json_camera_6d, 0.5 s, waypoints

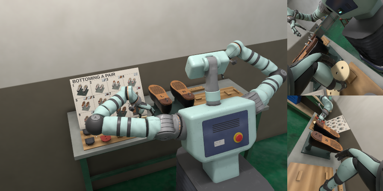R 421 -114 1508, 4 86 51, -96 -10 24, 81, tips 12 -10 103, 18 88 104, 3 89 105. L 16 129 1430, 3 86 51, -96 17 -23, 53, tips 13 -7 104, 18 -73 105, 3 -74 105. Base. Camera 913, -4 -86 -51
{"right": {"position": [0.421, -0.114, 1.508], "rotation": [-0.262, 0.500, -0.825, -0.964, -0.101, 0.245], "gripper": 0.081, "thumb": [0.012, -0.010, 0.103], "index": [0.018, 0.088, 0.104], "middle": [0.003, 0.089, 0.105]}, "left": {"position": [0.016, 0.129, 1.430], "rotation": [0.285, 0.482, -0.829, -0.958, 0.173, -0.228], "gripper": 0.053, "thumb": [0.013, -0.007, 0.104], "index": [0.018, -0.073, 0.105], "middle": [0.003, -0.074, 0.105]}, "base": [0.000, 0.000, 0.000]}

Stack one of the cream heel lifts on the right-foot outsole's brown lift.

{"right": {"position": [0.421, -0.114, 1.508], "rotation": [-0.262, 0.500, -0.826, -0.964, -0.101, 0.245], "gripper": 0.081, "thumb": [0.012, -0.010, 0.103], "index": [0.018, 0.088, 0.104], "middle": [0.003, 0.089, 0.105]}, "left": {"position": [0.056, 0.025, 1.389], "rotation": [0.293, 0.474, -0.830, -0.955, 0.181, -0.234], "gripper": 0.039, "thumb": [0.014, -0.021, 0.103], "index": [0.018, -0.063, 0.105], "middle": [0.003, -0.068, 0.104]}, "base": [0.000, 0.000, 0.000]}
